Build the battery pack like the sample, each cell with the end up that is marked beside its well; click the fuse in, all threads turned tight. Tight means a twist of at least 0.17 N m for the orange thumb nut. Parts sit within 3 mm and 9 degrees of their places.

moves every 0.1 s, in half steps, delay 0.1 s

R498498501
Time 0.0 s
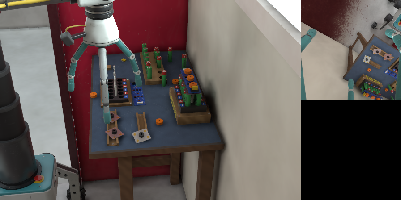C533 R470630451500600500487500599175t500404700i583548700m417548700e387560421

hold
hold
R499496504
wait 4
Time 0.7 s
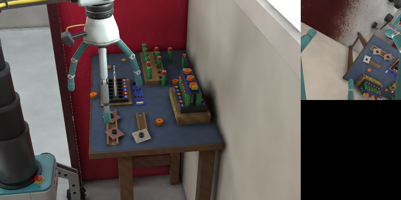C533 R470629452500600500487500599175t500404700i583548700m417548700e387559421

hold
Rt500502500i498499500m502499500
Rt500507500i493496501m507496501
Rt500525505i476486506m524486506
Rt500531506i473485506m527485506
Rt500531504i473485504m527485504
Rt500531501i473485501m527485501
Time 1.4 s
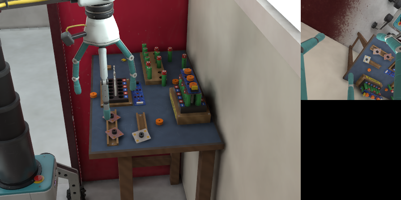C533 R470629452500600500487500599118t500434705i557533706m443533706e387559421

Rt500530499i474485499m526485499
Rt500524497i480488498m520488498
Rt500517496i486492496m514492496
Rt500511496i491494496m509494496
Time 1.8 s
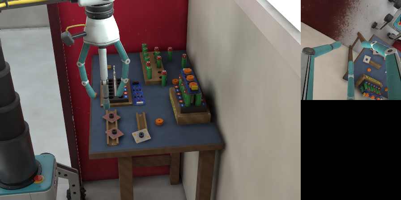C533 R470629452500600500487500599047t500472703i526515704m474515704e387559421

Rt500506497i493496496m507496496
hold
hold
hold
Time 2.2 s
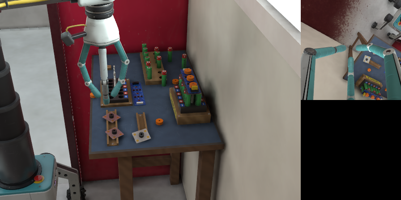C533 R470629452500600500487500599028t500480700i517510700m483510700e387559421

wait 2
R497496503
R495494503
hold
R497496503
hold
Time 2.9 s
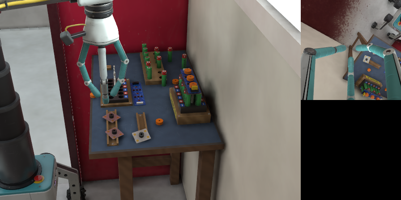C533 R470629452500600500487500599028t500480700i517510700m483510700e387560421

hold
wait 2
R500498506502500499500
R502500515505500497500
R508504525510500494500
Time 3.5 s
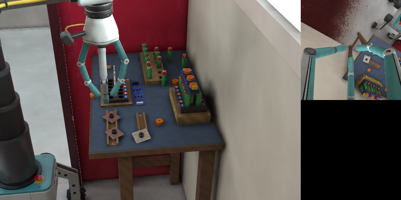C533 R470629452500600501487499599028t500480700i517510700m483510700e387560421

R512508539515500492500
R517512550522500489500e496534501
R524512565527502487500e498544501
R530512579531502486500e499550502
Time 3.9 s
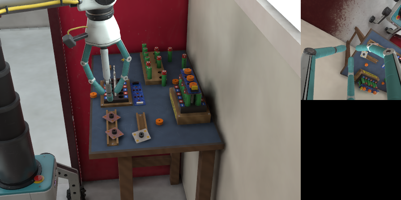C533 R473631459505599510487491599028t500480700i517510700m483510700e386564420

R537508593536502483500e505558505
R542502609541502480500e505558505
R549494623545502479500e512564510
R553482637551504479500e517566513
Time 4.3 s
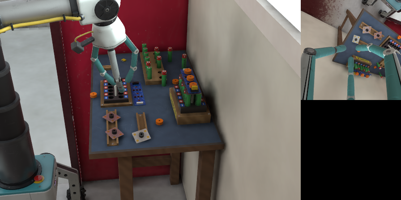C533 R480632476515594531487471595028t500480700i517510700m483510700e387573421

R558468649556504478500e524566517
R558456657558504479500e528556518
R558442665560504479500e537554523
R557426669561504482500e544552527
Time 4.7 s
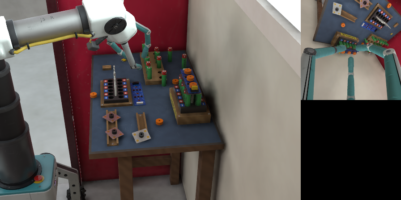C533 R491626504526577558483444581028t500480700i517510700m483510700e393584425

R554412673562504484500e553552533
R550400673562504486500e560544537
R543390674561504490500e567538541
R538382670560504494500e573530545
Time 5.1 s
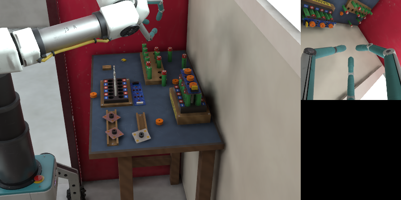C533 R501610535533549581478421557028t500480700i517510700m483510700e404592431

R531380664557504497500e577524550
R523380658552502500500e579510551
R514384653547502503500e581500553
R508390645542502505500e580492555
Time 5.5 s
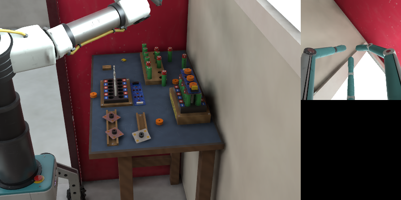C533 R507587563535520591478407529028t500480700i517510700m483510700e419593441

R503400640538502506500e578484557
R499410631531502509500e575476558
R495422623525502509500e571468557
R491434614520504512500
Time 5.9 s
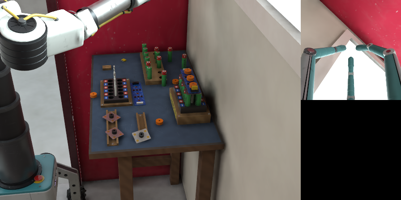C533 R509570587536501593483402508028t500480700i517510700m483510700e434588451

R490446605514504510500
R488456594509504511500
R489466584506504510500
R490476572504506509500
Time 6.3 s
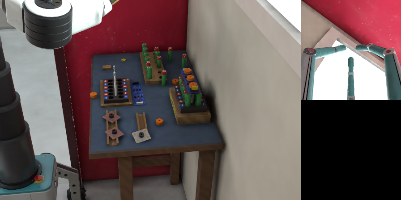C533 R508560605537496593489401500028t500480700i517510700m483510700e444580460

R491482562500506506500e530458533
R492488552498506506500e524464527
R492492543e520470526
R495496534499506504500e515474521
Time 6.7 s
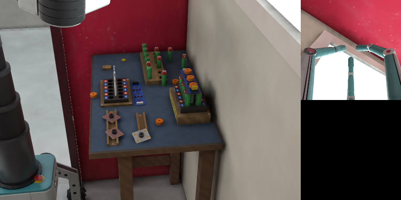C533 R507558615540497591493400500028t500480700i517510700m483510700e449572466

R497496526
R495498517
R495498511498502501500
hold
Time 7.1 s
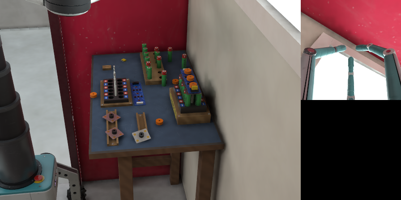C533 R507558619542498591495400500028t500480700i517510700m483510700e451569469

hold
hold
hold
hold
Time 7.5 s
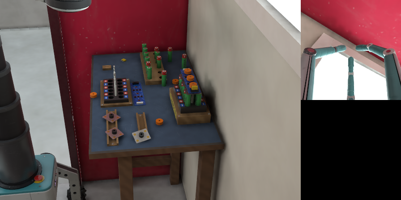C533 R507558619543499590495400501028t500480700i517510700m483510700e451568469

hold
hold
R495498503
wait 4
R499496502
R504492501501502498500
R510490501501506498500e501512504
R518488501501512498500e502516507
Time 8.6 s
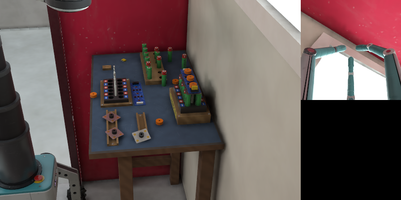C533 R508557619544498590495400501028t500480700i517510700m483510700e451568469

R525490501500516500500e504514509
R534494499496520501500e506508514
R538506496491522502500e506506514
R541524495484524506500e508506517
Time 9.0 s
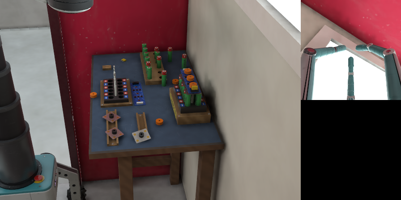C533 R514556618553500585495400503028t500480700i517510700m483510700e452569471

R539544494475524508500e508506517
R533566494466522511500e509504519
R521590493455520512500e510508524
R505618489445514518500e510504524
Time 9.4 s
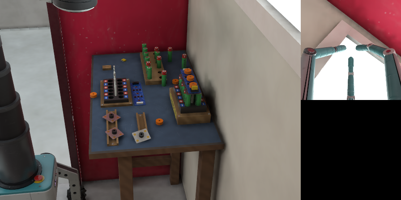C533 R522568616563518575502402521028t500480700i517510700m483510700e454570475

R489646480435510526500e511508528
R467668470425504531500e511508528
R441680459420494536500e510510530
R412680451417484539500e509512527
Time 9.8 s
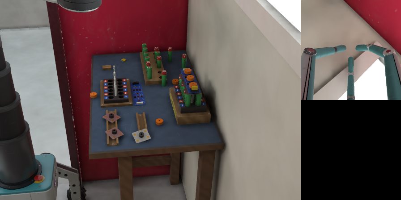C533 R518598610559556558518420558028t500480700i517510700m483510700e456572480

R387668442416474541500e509508527
R371646435418464542500e509508527
R363620431424456541500e508508525
R363594431433452540500e507508527
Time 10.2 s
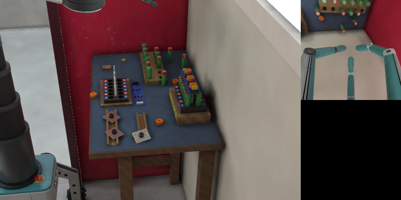C533 R496627597533589532518461590028t500480700i517510700m483510700e457574485

R373570434442454538500e506506522
R388550440451456534500e505502518
R406534449460462531500e504504516
R428520459471470523500e503506513
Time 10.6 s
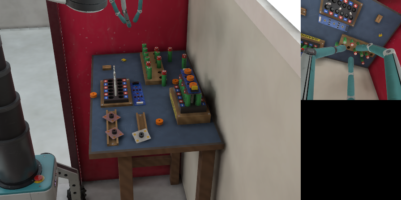C533 R474639585508599508497492600028t500480700i517510700m483510700e458575488

R452510472481480517500
R475504487489488509500
hold
R496498501
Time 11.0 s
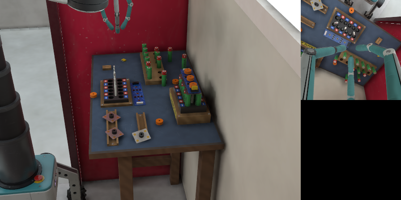C533 R467641580500600500487500599028t500480700i517510700m483510700e459576490

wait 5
R499498502
hold
hold
hold
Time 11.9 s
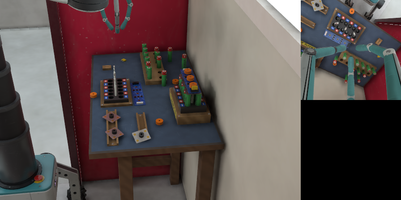C533 R468640580500600500487500599028t500480700i517510700m483510700e459575490

R501484504500502500500
R506478510500506500500
R526504526500516500500
R547544542500530500500
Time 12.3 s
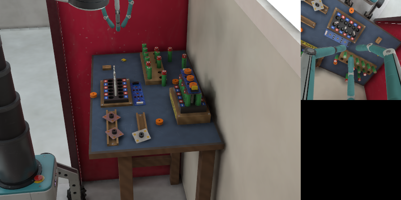C533 R469639582500600500491500600028t500480700i517510700m483510700e459575491

R564580553500538500500
R571594559500542500500
R573600560501542498500
R570600561501544498500
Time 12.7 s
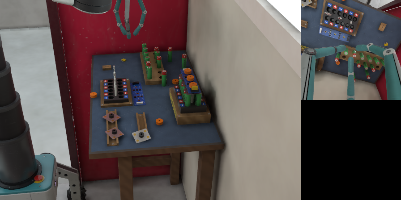C533 R481654591499600500515500599028t500480700i517510700m483510700e460582502

R569602558501542498500
R562598552501540498500e492542575
R547582540501528496500
R529560524501518496500
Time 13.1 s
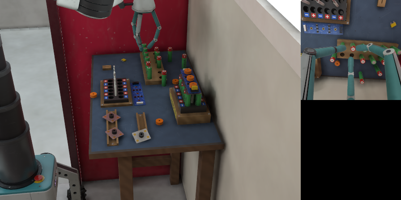C533 R492671600499600500537501593028t500480700i517510700m483510700e459590515

R511534511
hold
hold
hold
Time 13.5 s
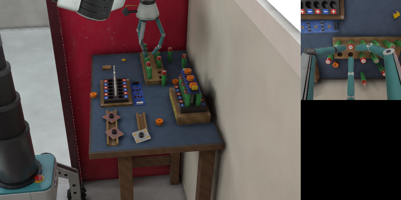C533 R494675601500600500540500591028t500480700i517510700m483510700e458592517

R498508501
R498520501
R498528501
R498530499498500499500
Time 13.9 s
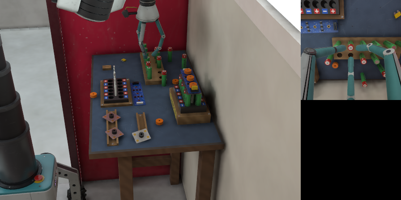C533 R494678601500600500540500592028t500480700i517510700m483510700e458594518

R498536499
R498540499
R498530501
hold
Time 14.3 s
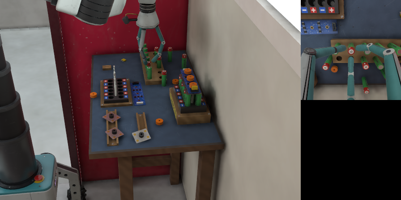C533 R494685601500600500540500591028t500480700i517510700m483510700e456597519

hold
R497500503
hold
hold
Rt500505500i495497500m505497500
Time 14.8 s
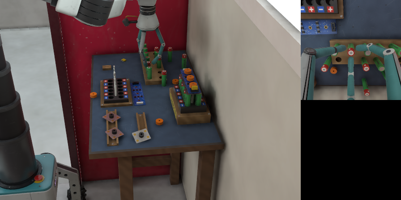C533 R494685601500600500540500591028t500480700i517510700m483510700e456597519

hold
Rt500505500i495497500m505497500
Rt500505500i495497500m505497500
Rt500505500i495497500m501499500
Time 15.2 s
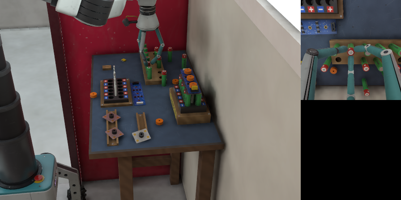C533 R494685601500600500540500592017t500485700i513507700m487507700e456597519

Rt500503499i495497498m505497498
Rt500507497i490494495m511494495
hold
Rt500505498i493496497m508496497
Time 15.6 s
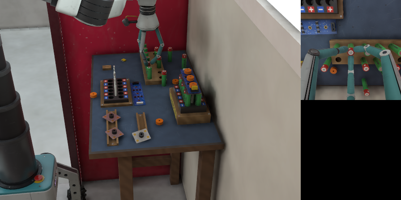C533 R494685601500600500540500592014t500487700i511507700m489507699e456597519

Rt500505498
Rt500506498i492495497
Rm507495497
Rm508495497
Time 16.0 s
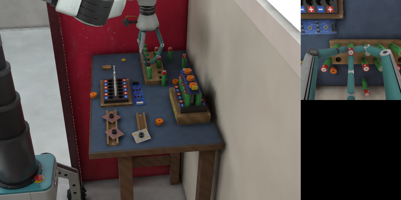C533 R494685601500600500540500592014t500487699i512507700m489507699e456597519

Ri491495497
R498494499
R498482499
R494464498500498500500t500507498m509495497
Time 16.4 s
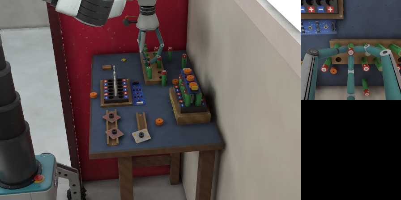C533 R494685601500600500540500592014t500486699i511507700m489507699e456597519

R476452489500488500500
R453446475500476500500i490494496
R432456460500464500500e507478431
R419466455500458500500m510494496e504482426
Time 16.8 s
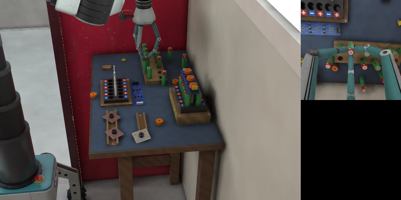C533 R488677598501600500529500596014t500487699i511507699m489507699e457594511

R412478451499454502500e499486427
R412482451499454502500t500508497
R414490451499454502500
R420500457500458500500
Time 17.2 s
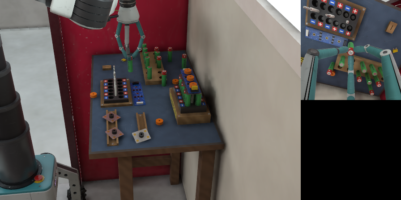C533 R474674589501600500502500600014t500487699i511507699m489507699e457592499

R444518470500470500500
R471530486
R490526497
R497516503498500501500
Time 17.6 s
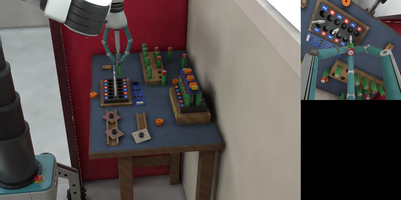C533 R467678585501600501489499599014t500487699i511507699m489507699e455594494

R497504503
hold
R498498501500500500500
hold
R498500501
R497506503
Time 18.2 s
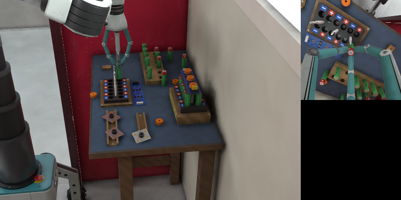C533 R467678585500600500489500599014t500487699i511507699m489507699e455594495

R496516505
R499526504
R499530502t500507498i489493496
R498530499
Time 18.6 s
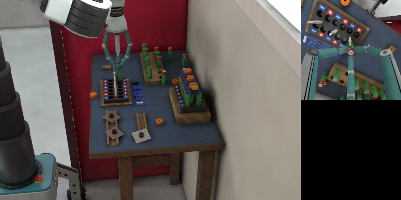C533 R467682585500600500489500599014t500487699i511507699m489507699e455596496

R498522499
R498512501
hold
R498500501
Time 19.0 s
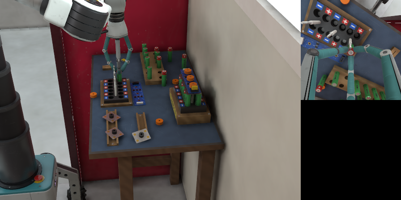C533 R467686585500600500489500599014t500487699i511507699m489507699e454598496

hold
hold
hold
Rt500505498i492495497m508496497
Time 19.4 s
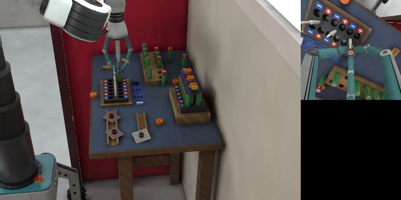C533 R467686585500600500489500599014t500486699i512507699m488507699e454598496

Rt500502499i497498499m503499499
Rt500499500i501500500m499500500
Rt500499500i501501500m499501500
Rt500498500i502501500m498501500
hold
R498496501
R499482502i501501500
R505468504500496500500m499500500
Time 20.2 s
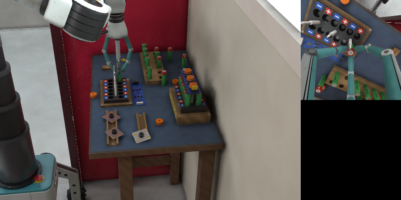C533 R467685585500600500489500599020t500484699i514508700m486508699e454598496

R531456509500486500500
R560452515500474500500t500499501e519456515
R588460520500464500500
R604472522500460500500
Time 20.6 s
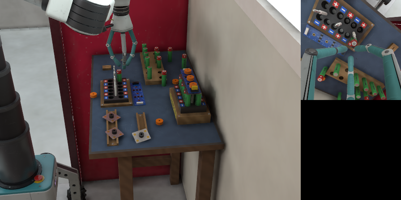C533 R475678587500600500477500597022t500483700i515509700m485508700e457592498

R606484523500458500500
R600492521501460498500
R574504516501468498500
R547514511501480498500
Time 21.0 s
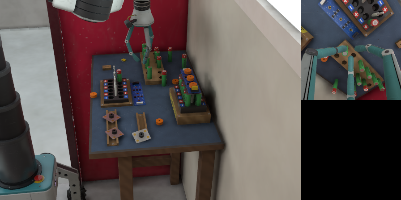C533 R493677590499600500455500589022t500483700i515509700m485508700e459588506

R521514506
hold
hold
hold
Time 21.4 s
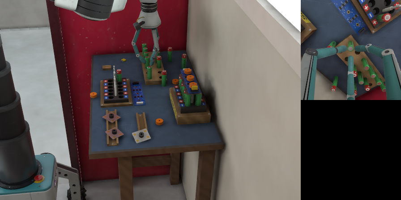C533 R496679591500600500451500587022t500483700i515509700m485508700e459589508

hold
hold
R498508501t500498500i503501500m498502500
R498518499
R498532499i502501500
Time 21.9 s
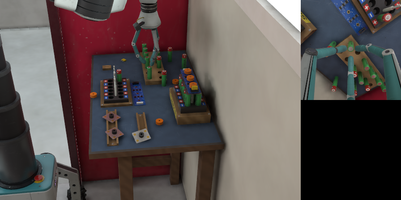C533 R496680591500600500451500587026t500481700i517510700m484510700e459589508

R499538502
R499528502
R498514501
hold
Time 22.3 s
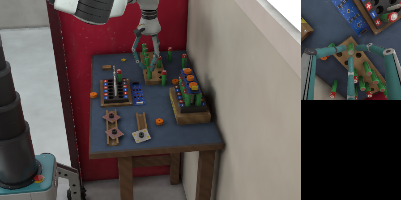C533 R496685591500600500451500587027t500481700i517510700m483510700e458592509

hold
R498498501
hold
Rt500506500i495497500m504497500
hold
Rt500506500i495497500m504497500
